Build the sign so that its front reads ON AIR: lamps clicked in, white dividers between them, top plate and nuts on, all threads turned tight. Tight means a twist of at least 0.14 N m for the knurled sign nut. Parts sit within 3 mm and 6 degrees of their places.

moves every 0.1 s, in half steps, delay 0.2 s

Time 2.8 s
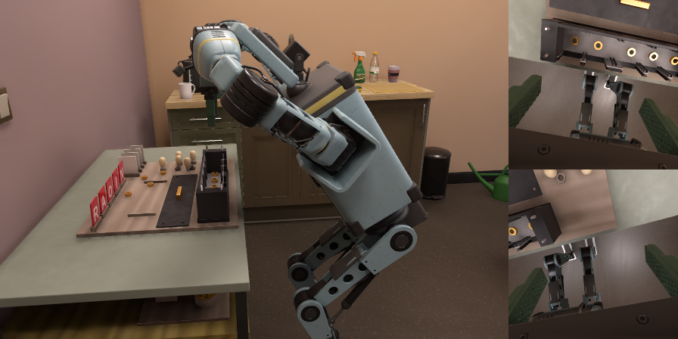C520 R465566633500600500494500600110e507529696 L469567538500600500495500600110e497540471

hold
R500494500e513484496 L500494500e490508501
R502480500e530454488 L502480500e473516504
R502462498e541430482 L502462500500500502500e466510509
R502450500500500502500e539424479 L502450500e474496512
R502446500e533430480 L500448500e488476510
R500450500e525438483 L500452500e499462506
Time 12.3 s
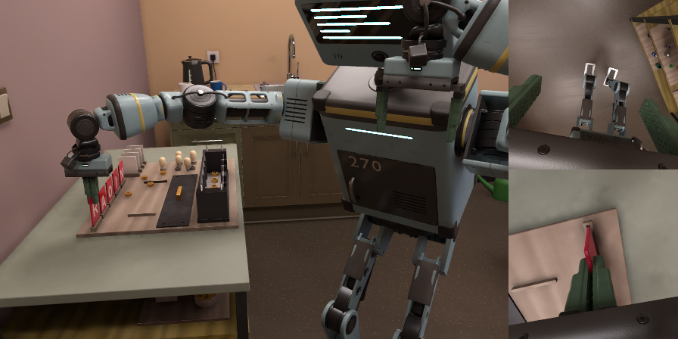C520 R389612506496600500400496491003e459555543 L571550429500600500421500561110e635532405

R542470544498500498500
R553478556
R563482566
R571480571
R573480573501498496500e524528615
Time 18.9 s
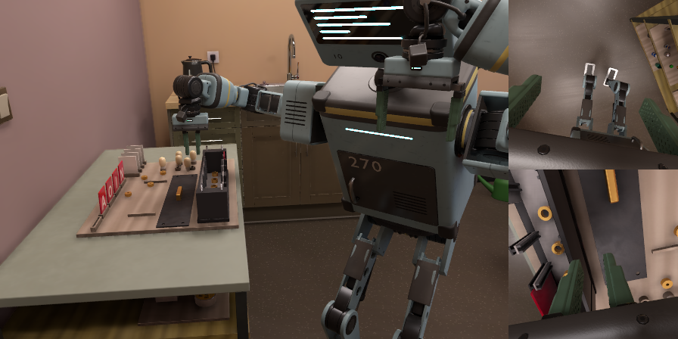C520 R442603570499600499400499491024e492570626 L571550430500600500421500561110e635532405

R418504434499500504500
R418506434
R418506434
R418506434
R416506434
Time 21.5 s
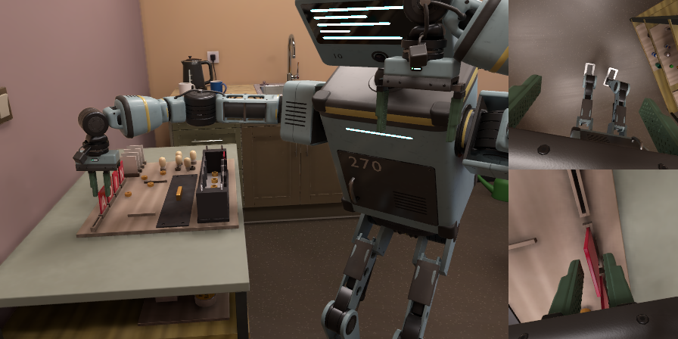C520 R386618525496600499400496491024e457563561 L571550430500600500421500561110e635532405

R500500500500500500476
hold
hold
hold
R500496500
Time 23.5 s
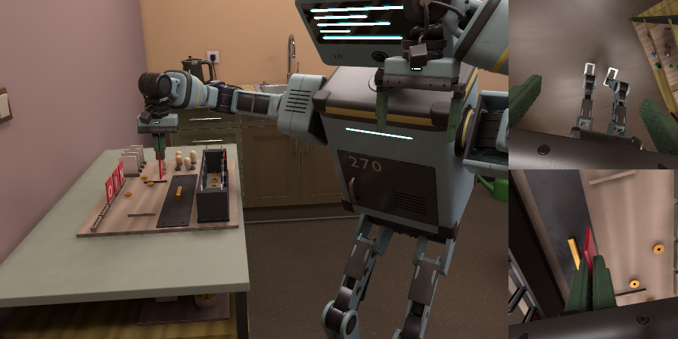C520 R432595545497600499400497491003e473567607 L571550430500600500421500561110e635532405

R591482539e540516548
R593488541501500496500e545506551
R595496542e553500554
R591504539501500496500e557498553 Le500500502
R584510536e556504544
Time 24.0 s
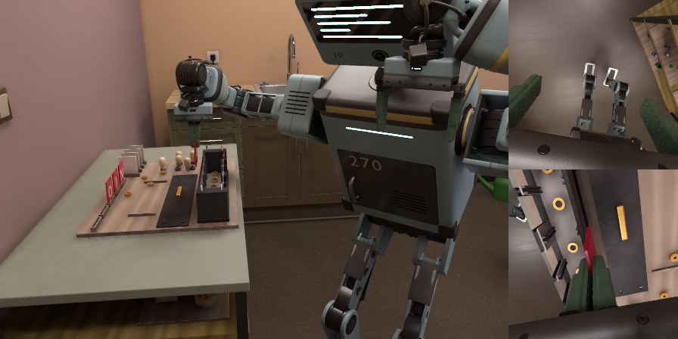C520 R457591556498600500400498491003e485571620 L571550430500600500421500561110e635532405

R565514527
R542514518
R521512509
R508504501500500498500
hold
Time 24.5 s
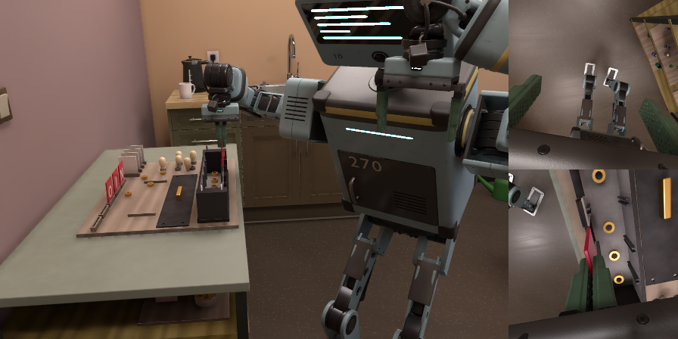C520 R472594563499600500400499491003e496573629 L571550430500600500421500561110e635532405

R500500500
hold
R500502500
R498506500500500498500
R498512500
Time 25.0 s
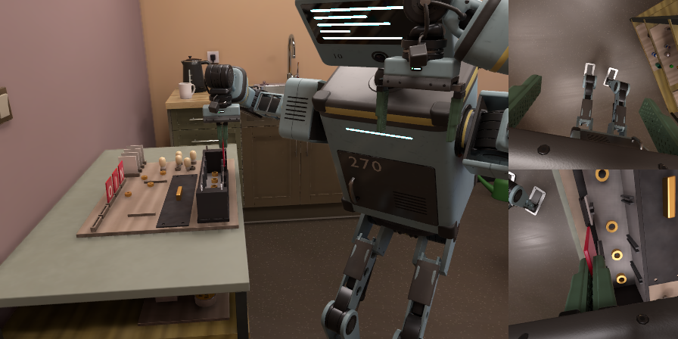C520 R473594562500600500400500491003e496573628 L571550430500600500421500561110e635532405

R500516500
R500518500
R500520500
R500526500
R500534500
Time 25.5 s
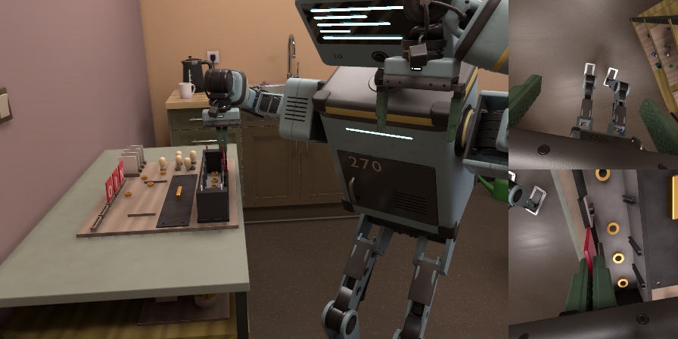C520 R472599562501600500400501491003e497574629 L571550430500600500421500561110e635532405

R500542500
R500550500
R500548500e517496510
R500542500
R500532500
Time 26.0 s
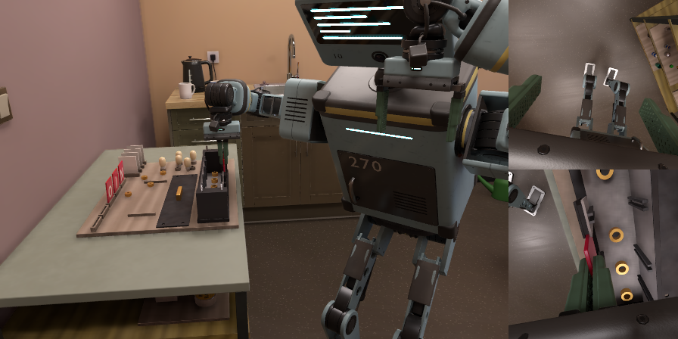C520 R472610562501600500400501491003e501574632 L571550430500600500421500561110e635532405

R500524500
R500514500
hold
hold
R500502502500500500510
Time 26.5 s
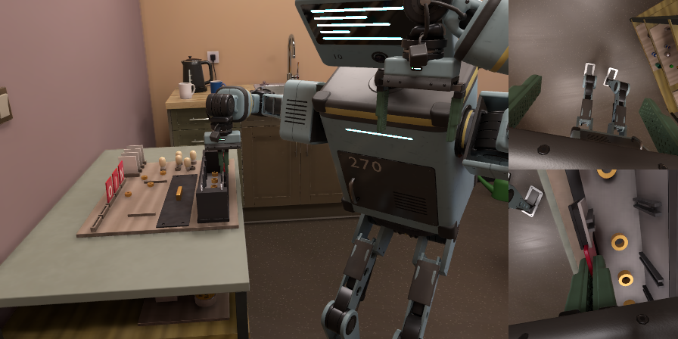C520 R472616562501600500400501491003e503574632 L571550430500600500421500561110e635532405

R500502502500500500509
R500502500
hold
hold
R500486500
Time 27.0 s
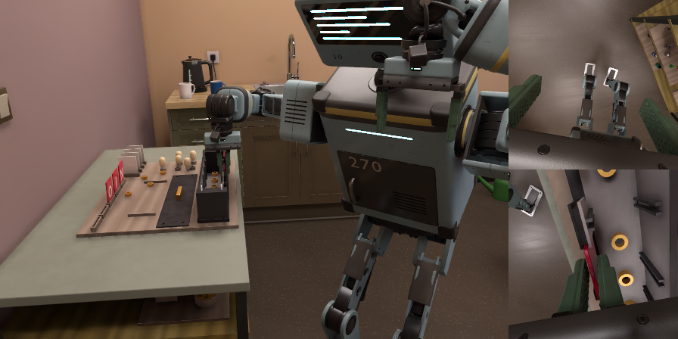C520 R472616562501600500400501491012e503574632 L571550430500600500421500561110e635532405

R498468500
R486450498
R471436494500500500512
R441452488
R410480481500500502500
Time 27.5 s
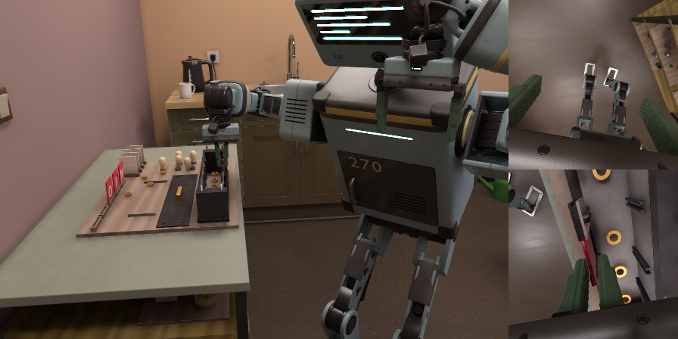C520 R469606562500600500400500491019e498574630 L571550430500600500421500561110e635532405

R394496479
R392502479
R392504477
R390506476501500504500
R390508478
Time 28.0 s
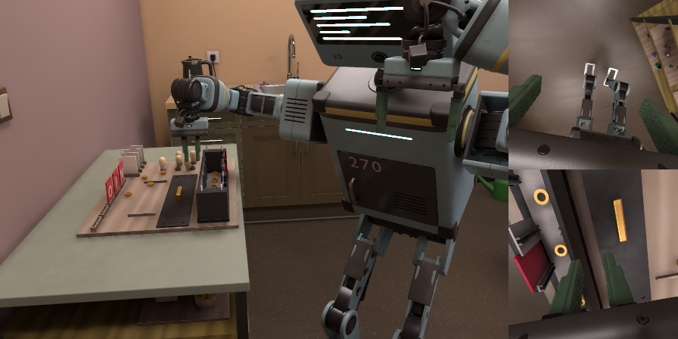C520 R443603556500600499400500491024e483570619 L571550430500600500421500561110e635532405

R392508479
R390508478499500504500
R390508478
R390508478
R392508479
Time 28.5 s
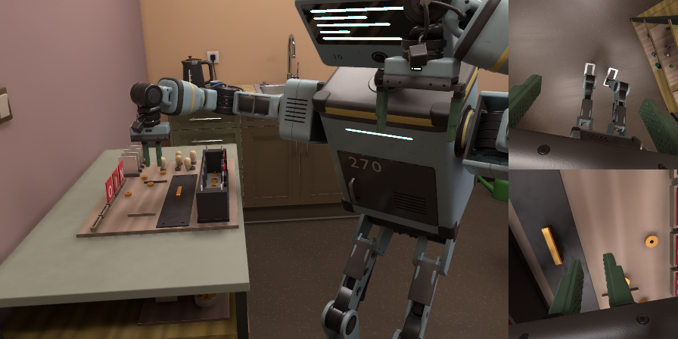C520 R413605550499600499400499491024e469565602 L571550430500600500421500561110e635532405

R402508480501500504500
R417506484
R427506488
R449516493
R468524496
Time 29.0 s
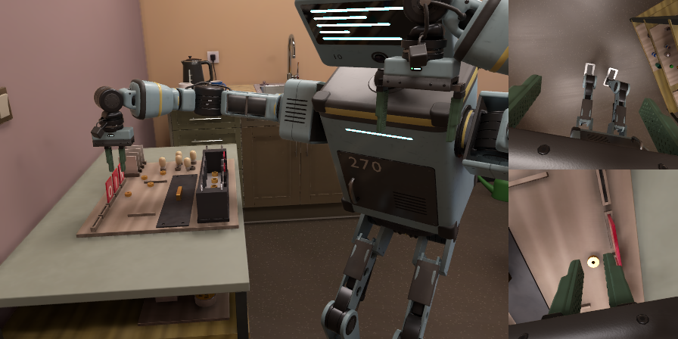C520 R389606544498600499400498491024e459561578 L571550430500600500421500561110e635532405

R484518500
hold
R500500502500500502500
hold
hold
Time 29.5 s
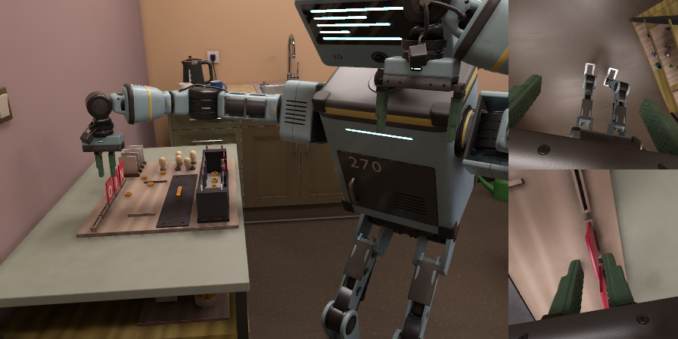C520 R385610544497600499400497491024e458561572 L571550430500600500421500561110e635532405

R498512498
R498522498
R498530498
R498534500e500500500
R500532500
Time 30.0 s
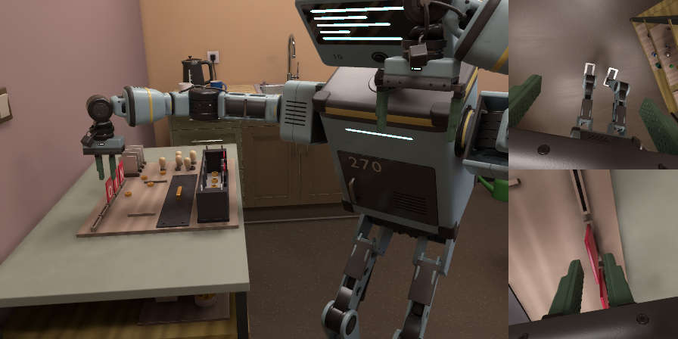C520 R384614543497600499400497491024e458563572 L571550430500600500421500561110e635532405

R500522500
R500512502
hold
hold
R500500498500500500476
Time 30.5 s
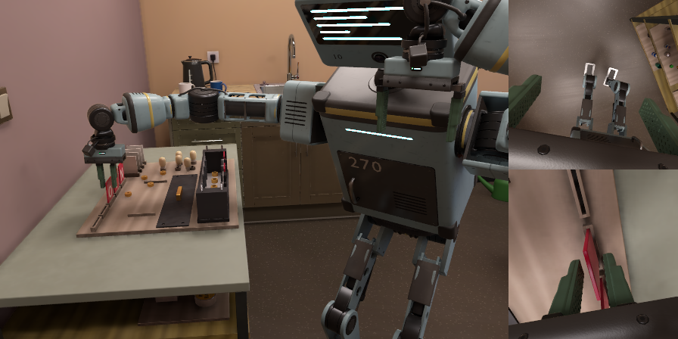C520 R384619544497600499400497491024e458563572 L571550430500600500421500561110e635532405

hold
R500500500
hold
R500498502
R500482500
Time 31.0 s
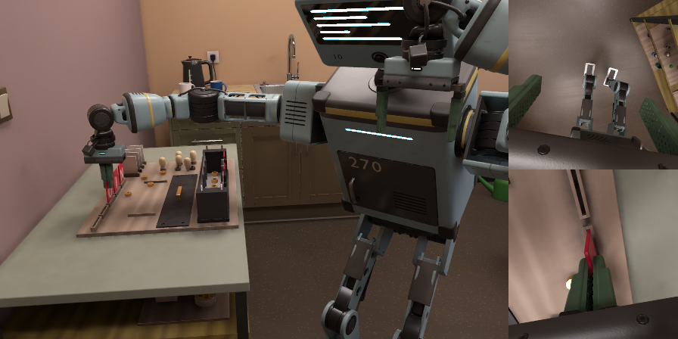C520 R384619543497600499400497491003e458563572 L571550430500600500421500561110e635532405

R504464499
R523448495
R546442492
R568452487
R583466481
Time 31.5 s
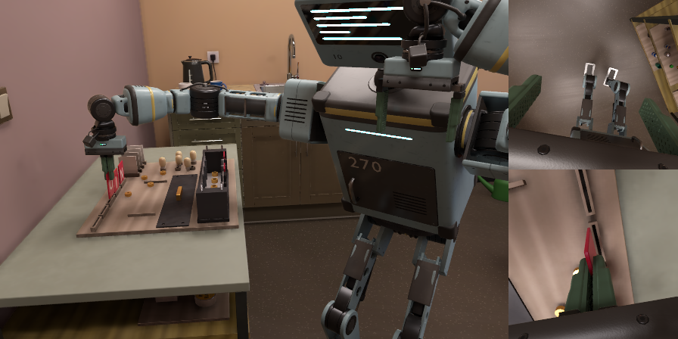C520 R389609543496600499400496491003e460559579 L571550429500600500421500561110e635532405

R592474479
R596474477499500496500
R600474478
R600472478
R600472478501500496500
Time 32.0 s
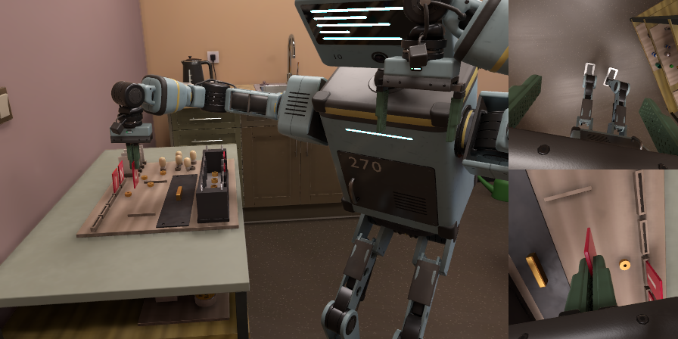C520 R414600538496600499400496491003e466561595 L571550430500600500421500561110e635532405

R600474478
R600474478
R600474478
R600480478501500496500
R602484476
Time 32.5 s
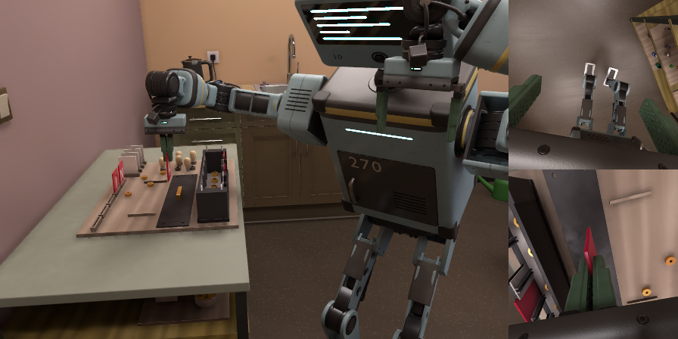C520 R441593532497600500400497491003e469563601 L571550430500600500421500561110e635532405

R604490476499500496500
R604496476
R596500477501500496500
R584502479
R559512486
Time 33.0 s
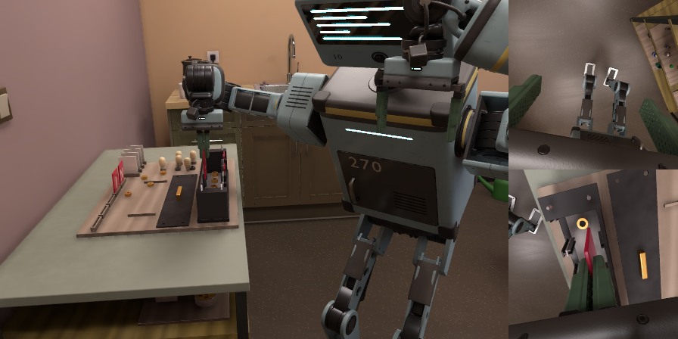C520 R468591527498600500400498491003e468561600 L571550430500600500421500561110e635532405

R529522492
R510518497
hold
hold
R500502498500498498500
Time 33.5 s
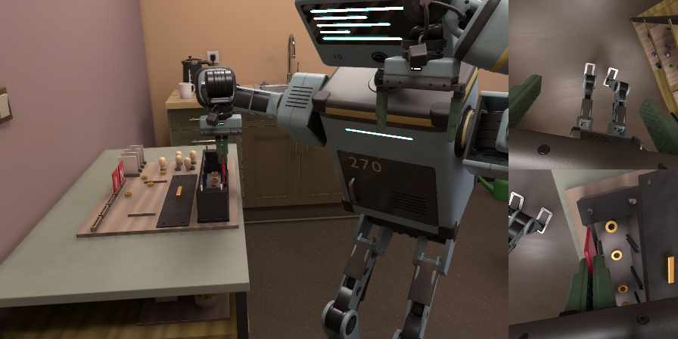C520 R476594525499600500400500491003e468560599 L571550430500600500421500561110e635532405

R501506496
R500512498
R500516500
R500520500
R500522500
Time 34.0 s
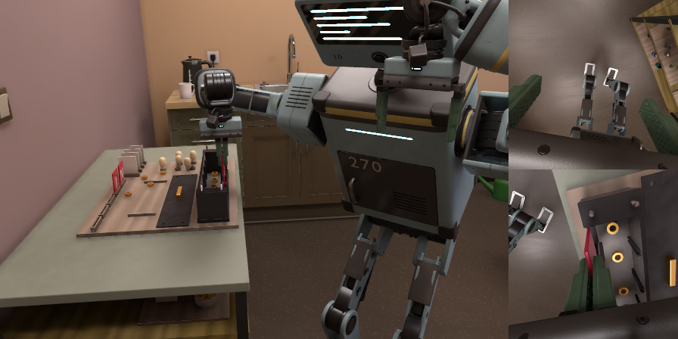C520 R476596524500600501400500490003e468561599 L571550430500600500421500561110e635532405

R500530500
R500536500
R500544500
R500550500
R500548500
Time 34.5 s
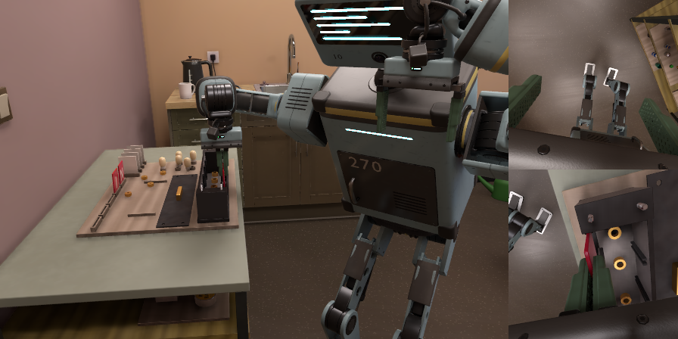C520 R476605524500600501400500490003e468563600 L571550430500600500421500561110e635532405

R500540500
R500530500
R500522500
hold
R500502500
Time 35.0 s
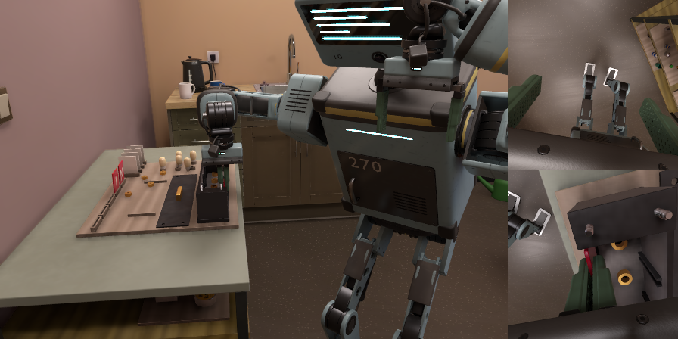C520 R476616524500600501400500490003e469565601 L571550430500600500421500561110e635532405

hold
hold
R500500500500500500510
R500500500500500500509
hold
hold
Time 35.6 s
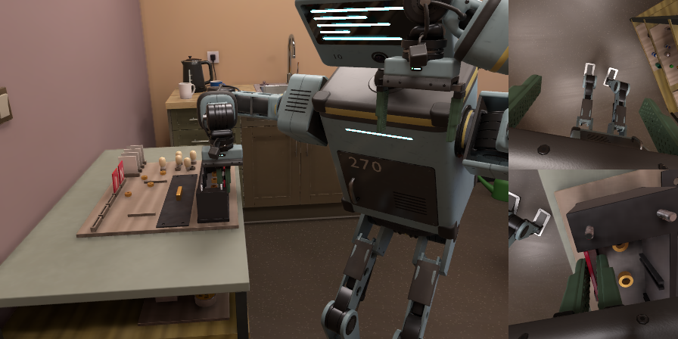C520 R476616524500600501400500490013e469565601 L571550430500600500421500561110e635532405

R500490500
R500472500
R492454503
R477438509
R451448521500500500512
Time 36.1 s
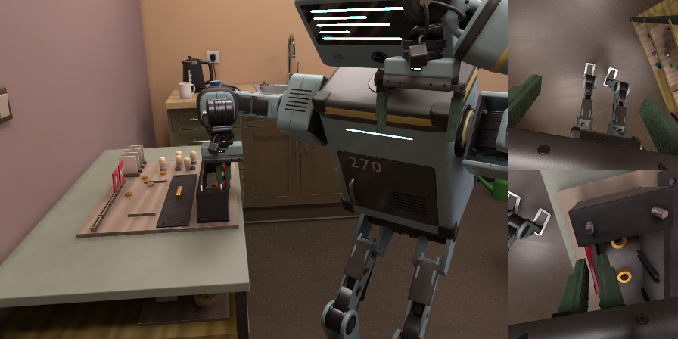C520 R475610524500600501400500490012e469564601 L571550430500600500421500561110e635532405

R423474534
R403494541
R399500544502500502500
R399502542
R399504542
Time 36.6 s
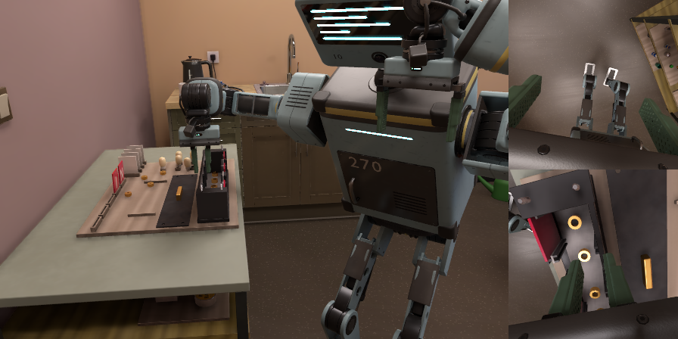C520 R454603533500600500400500490024e472568606 L571550430500600500421500561110e635532405

R397506544500500502500
R397506544499500504500
R397506544
R399506542
R397506542
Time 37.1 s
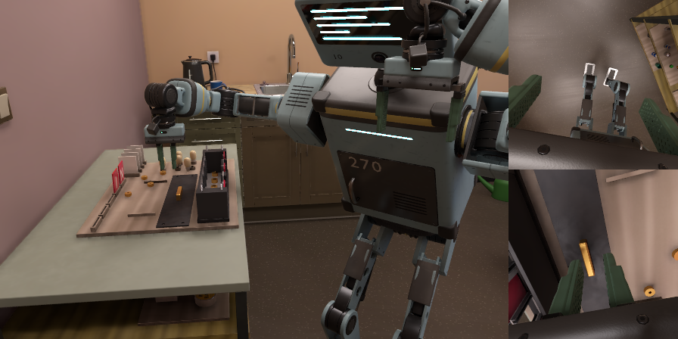C520 R427604545499600500400499490024e472568606 L571550430500600500421500561110e635532405

R397506542499500504500
R397506542
R399506542501500504500e475476450 Le498500500
R406506539e472480442
R417508533
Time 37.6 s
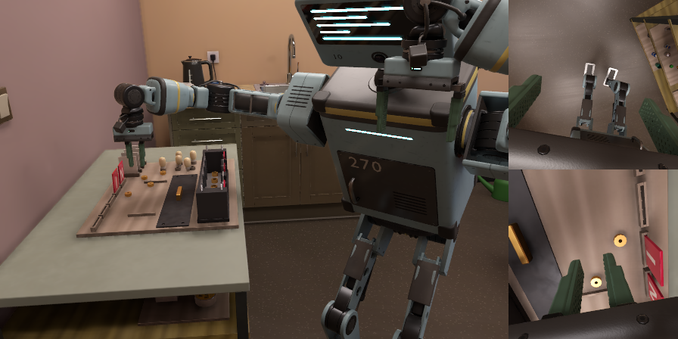C520 R400605556498600499400498490024e466561597 L571550430500600500421500561110e635532405

R425504528501500504500
R449514519
R470522510
R483518504
hold
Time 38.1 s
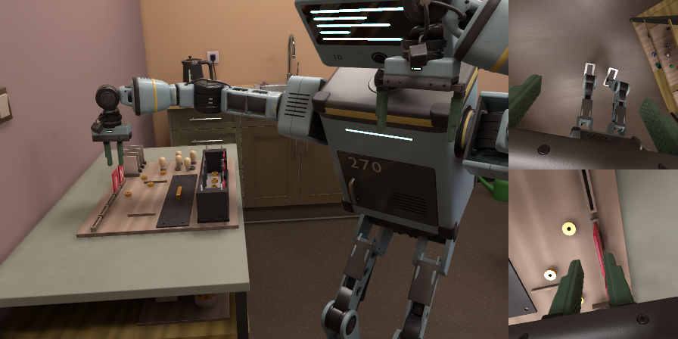C520 R384609563497600499400497491024e461558581 L571550430500600500421500561110e635532405

hold
hold
R500510500
R500520502500502500500
R500530502
R498534500
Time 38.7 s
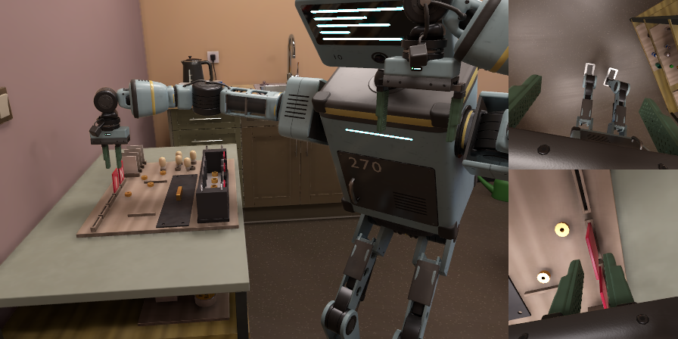C520 R383611563497600499401496491024e460559580 L571550430500600500421500561110e635532405

R498530500
R498522500
hold
R500504500
hold
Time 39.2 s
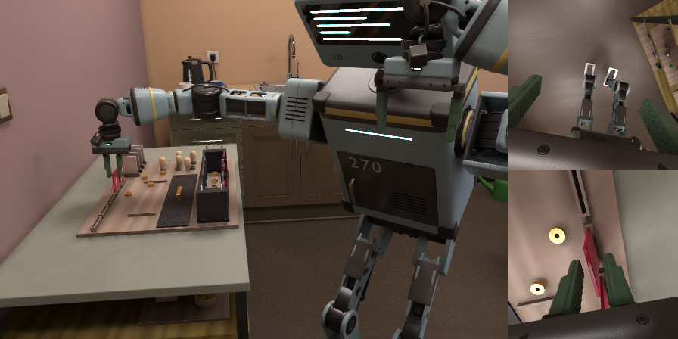C520 R382618563497600499400497491024e460562580 L571550430500600500421500561110e635532405

R500500500500500502476
hold
hold
hold
R500490500
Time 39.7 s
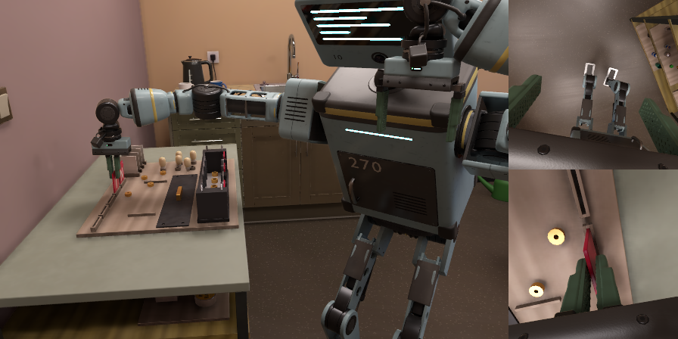C520 R382618563496600499400496491003e460562581 L571550430500600500421500561110e635532405

R502472500
R516456502
R538444505500500498500
R559446510
R575460513
